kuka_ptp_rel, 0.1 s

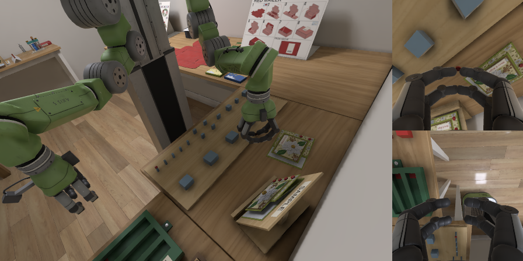R joints 56 -27 96 41 123 146 -114, 300 -515 910, 0 4 -100, -100 -1 0, 22, tips 18 -19 131, 18 19 130, -18 19 131, -18 -19 130. L joints -28 4 50 55 49 -131 -54, 512 -41 846, 7 -6 -100, 64 77 0, 4, tips 19 10 131, 18 -10 131, -18 -6 129, -18 6 129. Torso joints 682. Base. Camera 731 -429 1312, -60 43 -67, 70 69 -18

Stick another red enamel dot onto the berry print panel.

R: GRIP(21.8)
L: PTP_REL {A1 2.80, A2 1.16, A3 -1.00, A4 -0.40, A5 -0.09, A6 0.77, A7 -2.71}
L: GRIP(0.0)
